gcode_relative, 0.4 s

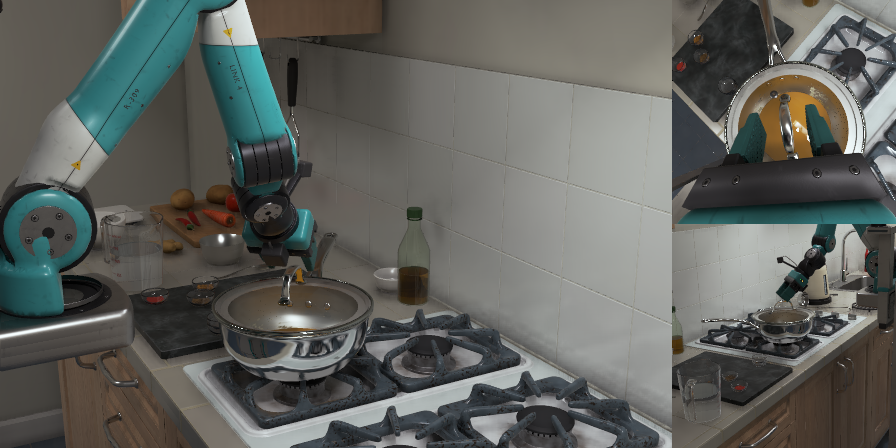R 598 0 1130, 48 53 -70, 75 -67 0, 50. Camera 50 -1194 1552, 45 85 -27, 89 -47 -1

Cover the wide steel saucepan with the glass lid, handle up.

G91 G1 X-11.1 Y-12.7 Z64.4
